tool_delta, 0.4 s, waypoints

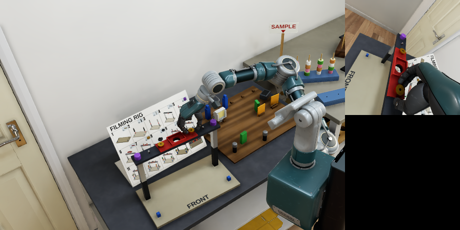R -33 1030 1140, 1 100 0, -98 1 -19, 32, tips 15 23 124, 24 70 125, 6 71 126, -10 41 66, -21 40 59. Base. Camera 2085, -7 64 77, 99 11 0

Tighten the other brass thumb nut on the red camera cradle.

R498501500500500401501t500500500i500500500m500500500r500500500l500500501
